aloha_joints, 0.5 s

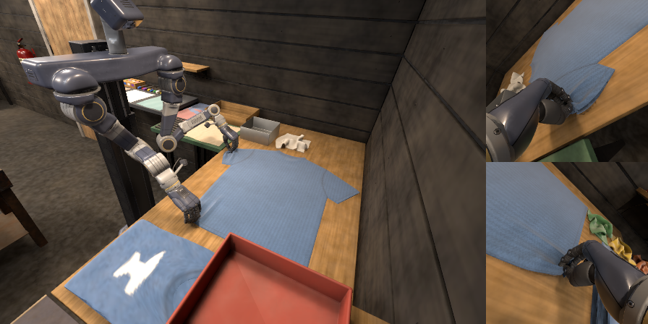R joints -85 33 99 112 -17 -68 -26, 452 -156 816, 3 0 -100, 100 1 3, 0, tips 16 52 119, 28 55 125, 4 57 125, -12 51 122, -27 53 109. L joints 88 -12 -32 122 25 -89 -53, 326 351 816, 3 1 -100, -100 0 -3, 0, tips 19 -50 120, 22 -59 126, 4 -51 124, -12 -49 122, -27 -51 109. Torso joints 561. Base. Camera 870 -606 1469, -36 75 -55, 89 46 5
[1.534, -0.214, -0.567, 2.128, 0.436, -1.546, -0.924, 0.00, 0.019, -0.050, 0.120, 0.022, -0.059, 0.126, 0.004, -0.051, 0.124, -0.012, -0.049, 0.122, -0.027, -0.051, 0.109, -1.483, 0.573, 1.721, 1.955, -0.301, -1.195, -0.451, 0.00, 0.016, 0.052, 0.119, 0.028, 0.055, 0.125, 0.004, 0.057, 0.125, -0.012, 0.051, 0.122, -0.027, 0.053, 0.109, 0.561, 0.000, 0.000, 0.000]

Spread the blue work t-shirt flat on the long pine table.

[1.533, -0.217, -0.568, 2.123, 0.430, -1.543, -0.924, 0.00, 0.020, -0.073, 0.106, 0.019, -0.034, 0.115, 0.005, -0.044, 0.120, -0.012, -0.048, 0.122, -0.027, -0.051, 0.109, -1.481, 0.573, 1.721, 1.949, -0.300, -1.195, -0.451, 0.01, 0.019, 0.074, 0.106, 0.019, 0.035, 0.116, 0.004, 0.045, 0.120, -0.012, 0.050, 0.122, -0.027, 0.052, 0.109, 0.561, 0.000, 0.000, 0.000]
